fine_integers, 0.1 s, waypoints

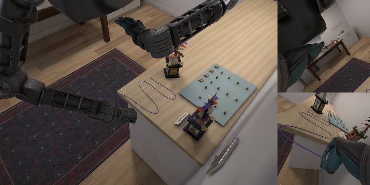R 252 -103 804, 0 0 -100, 33 94 0, 0, tips 17 37 106, 20 48 107, 7 45 63, -10 43 56. L 162 22 1179, -46 11 -88, 86 -19 -47, 30, tips 55 -104 74, 26 -143 97, 4 -153 102, -17 -145 97. Base. Camera 603 -380 1612, -44 44 -79, 69 72 1
25156,-10313,80416,5271,30950,-56,0,1742,3679,10650,1967,4818,10692,651,4486,6305,-986,4285,5593,16157,2230,117911,-21284,-17018,4175,2960,5539,-10376,7383,2639,-14333,9674,416,-15341,10197,-1724,-14462,9744,0,0,0

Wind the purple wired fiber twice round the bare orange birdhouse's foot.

25164,-10506,80387,5190,30962,-80,0,1873,4599,10158,2137,4136,10229,649,4486,6293,-968,4206,5652,16210,2217,117902,-21411,-17088,4090,2943,5543,-10378,7374,2633,-14314,9657,435,-15241,10282,-1706,-14394,9790,3,-5,-3
